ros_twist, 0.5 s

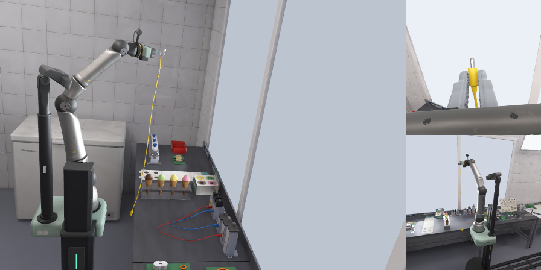R 227 -336 947, 48 -87 -8, -87 -49 0, 12. Base. Camera -1538 -220 1188, 92 -20 -35, -16 -98 13

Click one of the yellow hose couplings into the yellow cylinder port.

twist: {linear: {x: 0.019, y: 0.002, z: 0.055}, angular: {x: -0.10, y: -0.05, z: 0.05}}
gripper: {position: 0.000}
cmd_vel: {linear: {x: 0.000, y: 0.000}, angular: {z: 0.000}}
